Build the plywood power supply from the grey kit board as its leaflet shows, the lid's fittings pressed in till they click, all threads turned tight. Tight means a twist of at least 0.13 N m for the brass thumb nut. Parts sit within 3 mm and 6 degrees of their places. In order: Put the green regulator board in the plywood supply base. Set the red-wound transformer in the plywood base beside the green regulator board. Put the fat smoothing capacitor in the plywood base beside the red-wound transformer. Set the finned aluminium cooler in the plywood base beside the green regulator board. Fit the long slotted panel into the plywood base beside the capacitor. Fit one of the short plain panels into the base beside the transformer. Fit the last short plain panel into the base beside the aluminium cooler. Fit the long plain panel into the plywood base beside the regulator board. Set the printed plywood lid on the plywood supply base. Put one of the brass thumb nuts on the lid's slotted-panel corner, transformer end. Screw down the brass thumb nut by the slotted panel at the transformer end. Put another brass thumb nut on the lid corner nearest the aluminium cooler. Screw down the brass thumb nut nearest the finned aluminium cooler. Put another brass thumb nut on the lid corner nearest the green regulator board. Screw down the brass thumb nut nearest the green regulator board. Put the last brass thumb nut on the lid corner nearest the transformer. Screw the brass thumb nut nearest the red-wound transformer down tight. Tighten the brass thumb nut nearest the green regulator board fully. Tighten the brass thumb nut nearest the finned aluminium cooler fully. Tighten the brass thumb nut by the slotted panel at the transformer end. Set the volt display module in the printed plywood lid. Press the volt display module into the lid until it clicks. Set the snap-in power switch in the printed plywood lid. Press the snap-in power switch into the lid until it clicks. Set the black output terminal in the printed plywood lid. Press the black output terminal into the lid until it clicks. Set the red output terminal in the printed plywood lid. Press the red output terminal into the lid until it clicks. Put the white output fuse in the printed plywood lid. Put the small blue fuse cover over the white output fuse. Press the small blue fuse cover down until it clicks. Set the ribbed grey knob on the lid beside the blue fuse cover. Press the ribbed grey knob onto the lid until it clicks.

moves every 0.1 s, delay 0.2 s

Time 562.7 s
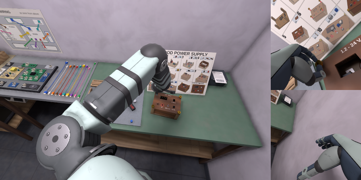C552 R631553207500600500568500573081t513490603i518589604m503590605r489590602e559502209 L532670380500600500495500400005t516473590i515449591m506464559r492466553e511561327 E543552

L499500500500518500500i505522484r500500498
L499500500500517500500
L499500500500517500500t500480487m500500498r500500498
L499500499500517500500
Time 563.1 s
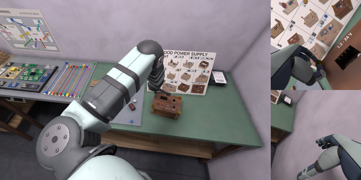C552 R631553207500600500568500573081t513490603i518589604m503590605r489590602e559502209 L532669381500600500470500404004t517473590i515448592m506464556r492466550e508559329 E543552

L499500499500517499500
L499500500500517499500m500499499r500499499
L499500499500518500500
L499500499500518500500
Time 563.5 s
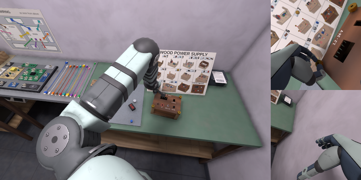C552 R631553207500600500568500573081t513490603i518589604m503590605r489590602e559502209 L532669381500600500448500415004t517473590i515448592m506464554r492466549e505559331 E543552

L499501499500517500500
L499501499500517500500t499480487i505522483m500499499r500499499
L499500499500517500500
L499501499500517500500
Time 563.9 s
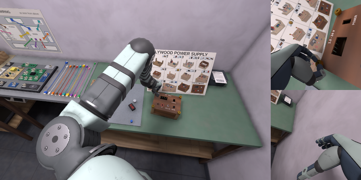C552 R631553207500600500568500573081t513490603i518589604m503590605r489590602e559502209 L532669381500600500428500431005t517473590i515448592m506463553r492465548e502561333 E543552

L499501500500517500500
L499500500500517500500
L499501500500517500500
L499501499500517500500
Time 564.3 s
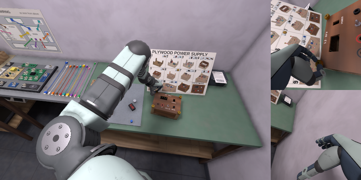C552 R631553207500600500568500573081t513490603i518589604m503590605r489590602e559502209 L533669381500600500413500451005t517473590i515448592m506462552r492464547e499564335 E543552

L498500499500512500500
L498500499500508500500
L499500499500506500500
L499500499500506500500
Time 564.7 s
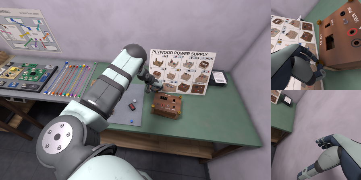C552 R631553207500600500568500573081t513490603i518589604m503590605r489590602e559502208 L533669381500600501404500472005t518473590i515448592m506462552r492464547e497568337 E543552

L499500499500506499500
L499500499500505499500
L499500499500503500500
hold
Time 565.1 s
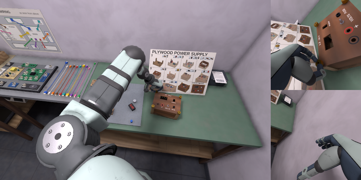C552 R631553207500600500568500573081t513490603i518589604m503590605r489590602e559502209 L533669381500600501402500481005t518473590i515449592m506462552r492464547e495570338 E543552

Lt496480487i505523482
hold
Lt497484491i504518487
Lt499494498i501507497
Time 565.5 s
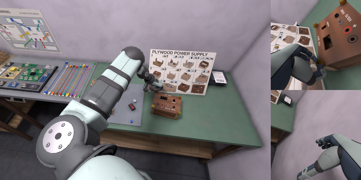C552 R631553207500600500568500573081t513490603i518589604m503590605r489590602e559502209 L533669381500600501401500483005t518473590i515449592m506462552r492464547e495571338 E543552

Lt501500500i499500500
Lt501501500i500499500
Lt500502500
Lt500502500i500499500
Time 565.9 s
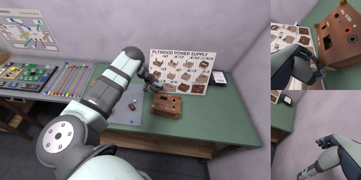C552 R631553207500600500568500573081t513490603i518589604m503590605r489590602e559502209 L533669381500600501401500483005t518473590i515448592m506462552r492464547e495571338 E543552

L499500500t500504500i500497500
Lt498506500i499493499m500501503r500501502
L499499499t497505500i499493499m500502506r500502505
Li500496499m500501507r500502506
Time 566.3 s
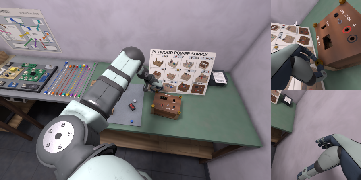C552 R631553207500600500568500573081t513490603i518589604m503590605r489590602e559502209 L532670381500600500401500483010t518476590i515445592m506462552r492464547e495571338 E543552

Lt498501500i500499500m500501506r500501505
Li500501500m499500504r500500504
Lt499500500
Li500501500m500500502
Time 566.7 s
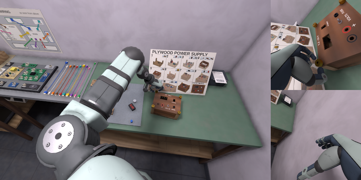C552 R631553207500600500568500573081t513490603i518589604m503590605r489590602e559502208 L532670381500600500401500483015t515480590i514440591m506464560r492466553e495571338 E543552

Lr500500501
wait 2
L499500499500495500500
L499500499500488500500
L499500499500474500500
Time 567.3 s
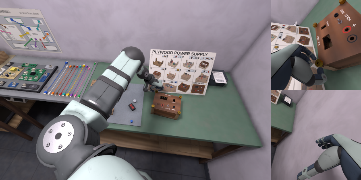C552 R631553207500600500568500573081t513490603i518589604m503590605r489590602e559502208 L532670381500600501401500483014t515480590i514441591m506464562r492466555e495571338 E543552

L499499499500464500500
L498499498500470500500
L499499498500481500500
L499500499500491500500
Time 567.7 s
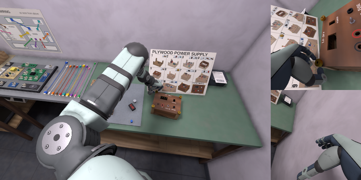C552 R631553207500600500568500573081t513490603i518589604m503590605r489590602e559502208 L532670381500600500413500451014t515480590i514441591m506464562r492466555e499565335 E543552

hold
hold
hold
L500498499
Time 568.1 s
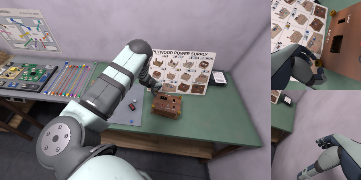C552 R631553207500600500568500573081t513490603i518589604m503590605r489590602e559502209 L532670381500600500423500436014t515480590i514441591m506464562r492466555e501562334 E543552

L500497498
hold
L500499499
hold
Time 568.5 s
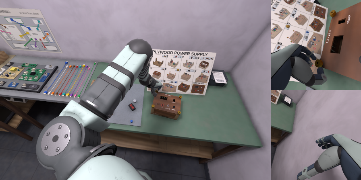C552 R631553207500600500568500573081t513490603i518589604m503590605r489590602e559502209 L532670381500600500423500437014t515480590i514441591m506464562r492466555e501562334 E543552

hold
Lt500499500i500501500
Lt500495500i501505500
hold
Li501505500
Li500505500
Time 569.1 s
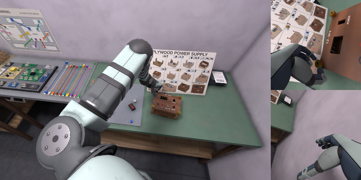C552 R631553207500600500568500573081t513490603i518589604m503590605r489590602e559502209 L532670380500600500423500437013t515479590i514443591m506464562r492466555e501562334 E543552

Lt500499500i500505500
Li500499500
Lt501493497i502508496m500500499r500500499
Lt502483491i504517489m500500497r500500497
Lt503477486i505522484
L499499499500501500500t503478486m500500497
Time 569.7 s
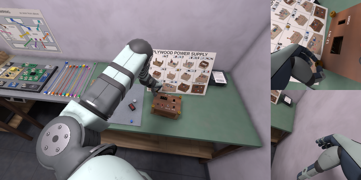C552 R631553207500600500568500573081t513490603i518589604m503590605r489590602e559502209 L532670381500600500423500437006t515474590i515448591m506464562r492466555e501562334 E543552

L499499499500505500500t504476485i506524483m500500497r500500498
L499500500500509500500r500500498
L499500500500511500500i506524482m500500497r500500498
L499500499500512500500t503476483r500500498
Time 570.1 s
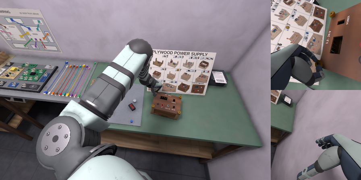C552 R631553207500600500568500573081t513490603i518589604m503590605r489590602e559502209 L532669380500600500421500439005t515473590i515448592m506464559r492466552e500562334 E543552

L499500499500512500500
L499500499500512500500t501476483m500500498r500500498
L499500499500512500500
L499500499500512500500
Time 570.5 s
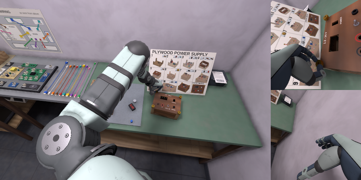C552 R631553207500600500568500573081t513490603i518589604m503590605r489590602e559502208 L533669381500600500412500453005t517473591i515448592m506464556r492466550e499564335 E543552

L500500498500512500500i506524481m500499498r500499499
L500500498500512500500
L500500498500512499500
L500500498500512499500
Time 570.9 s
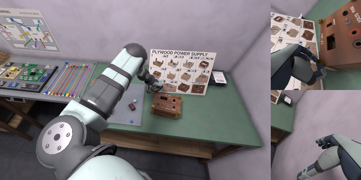C552 R631553207500600500568500573081t513490603i518589604m503590605r489590602e559502208 L533669381500600500405500469004t519473590i515448592m506464554r492466548e497568337 E543552

L500500498500512500500t497478484m500499500r500499499
L500500498500512500500
L500500498500509500500
L499500498500506500500
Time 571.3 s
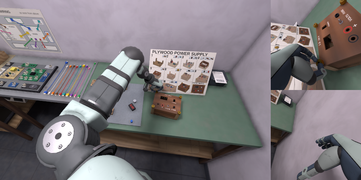C552 R631553207500600500568500573081t513490603i518589604m503590605r489590602e559502208 L533669381500600500401500486004t520472590i515449592m506463553r492465548e495572338 E543552

L499500498500505500500
L499500498500504500500
L499500498500504500500
L499500498500504500500
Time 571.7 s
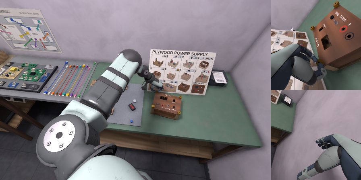C552 R631553207500600500568500573081t513490603i518589604m503590605r489590602e559502208 L533669381500600500400500496004t520472590i515449592m506462553r492464547e493574339 E543552

Lt496478484i506524480
hold
hold
Lt498482490i504520486
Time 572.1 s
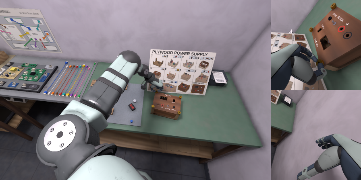C552 R631553207500600500568500573081t513490603i518589604m503590605r489590602e559502208 L533669381500600500400500501004t520472590i515449592m506462553r492464547e492576339 E543552

Lt498493497i502508496
Lt500501500i500499500
hold
L499501499t500501500
Lt500502500i499499500
Lt500504500i499497500
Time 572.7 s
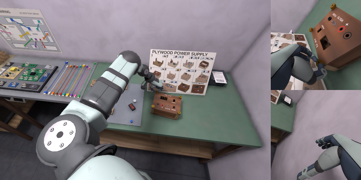C552 R631553207500600500568500573081t513490603i518589604m503590605r489590602e559502208 L533669381500600500400500501005t520473590i515448592m506462553r492464547e492576339 E543552

Lt498508500i499493499m500501503r500501502
Lt496506500i499492499m500501506r500501504
Lt495503500i499496499m500502506r500501505
Lm500501506r500501505
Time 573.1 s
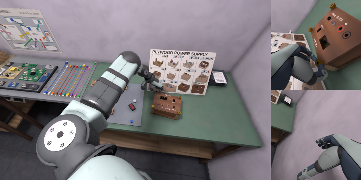C552 R631553207500600500568500573081t513490603i518589604m503590605r489590602e559502208 L533670381500600500400500501011t520477590i514445592m506462553r492464547e492576339 E543552

Li500502500r500501504
Lt499500500m500500503r500501503
Lt499500500
Lr500500501
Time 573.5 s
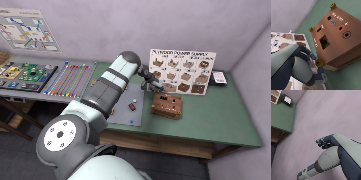C552 R631553207500600500568500573081t513490603i518589604m503590605r489590602e559502208 L533670381500600500400500501015t515480590i514440591m506464561r492466553e492576339 E543552

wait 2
L500493499
L500488499
L500486499
L499487498
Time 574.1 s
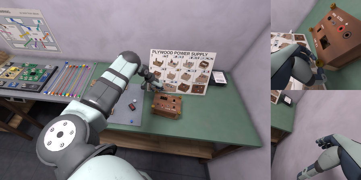C552 R631553207500600500568500573081t513490603i518589604m503590605r489590602e559502208 L533669381500600500400500501014t514480590i514442591m506464562r492466555e492576339 E543552

L499492499
L499496499
hold
hold
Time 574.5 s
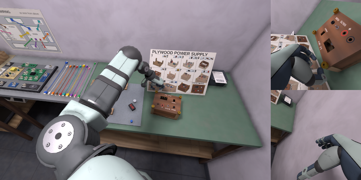C552 R631553207500600500568500573081t513490603i518589604m503590605r489590602e559502209 L533664381500600500400500501014t514480590i514442591m506464562r492466555e493571339 E543552

hold
Lt500502504i500496505m499500504
Lt500510511i501487512m499496519
Lt501522513i502477513m499477536
Lt500525509i505477508m500456538
Lt499521503i505483501m499452524
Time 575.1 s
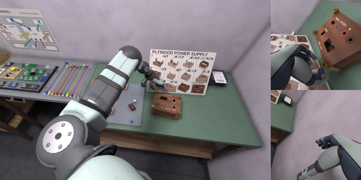C552 R631553207500600500568500573081t513490603i518589604m503590605r489590602e559502208 L533664381500600500400500501019t514482595i514437597m505464568r492466555e493571339 E543552

Lt498511500i504492499m502467507
Lt498505499i502496499m501483500
hold
hold
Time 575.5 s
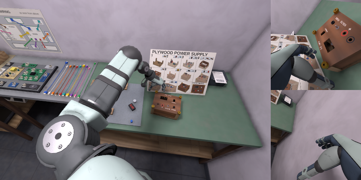C552 R631553207500600500568500573081t513490603i518589604m503590605r489590602e559502208 L533664381500600500400500501081t514509604i519412605m504417606r492466555e493571339 E543552

Lt500501500
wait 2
Lt500497501i500502501
L499497499t500492501i500507501m500504500
L497494498500502500500t500489501i500510501m500507500
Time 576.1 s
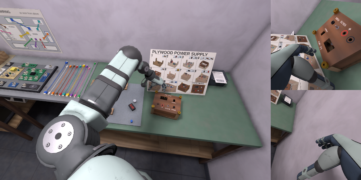C552 R631553207500600500568500573081t513490603i518589604m503590605r489590602e559502208 L533664381500600500400500501081t513511603i520410604m505410605r492466555e493571339 E543552

L490489494500507499500t500489500i500511500m500510500
L481486490500513499500t500495500i500504500m500511500
L470490485500520500500t500496500i500505500m500505500
L461495480500526500500t500497500m500505500
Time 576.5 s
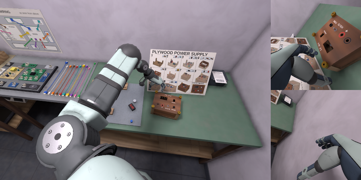C552 R631553207500600500568500573081t513490603i518589604m503590605r489590602e559502208 L530661379500600500400500507066t513499604i520422605m505419605r492466555e492569339 E543552

L457498478500528500500t500494500i500503500m500501500e484503506
L456499478500529500500t500486500i500506501m500506500r500500498e479501507
L457499478500529500500t499500500i500501500m500502500r500500501e479496506
L458499477500529500500t500503500r500500501e481495505
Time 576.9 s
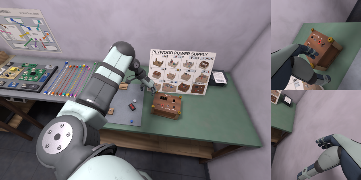C552 R631553207500600500568500573081t513490603i518589604m503590605r489590602e559502208 L514659371500600500410500543057t513494604i520425605m505424605r492466555e487568341 E543552

L461499479500527500500t500507500e487495503
L465499481499524500500e490496502
L477499487500516500500e495496501
L488500493500509500500e498498500
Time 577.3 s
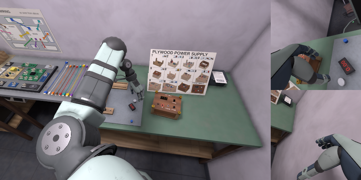C552 R631553207500600500568500573081t513490603i518589604m503590605r489590602e559503208 L497659363501600500434500575056t513495605i520426605m505426605r492466556e480565342 E543552

Le499499500
hold
L500499499
hold
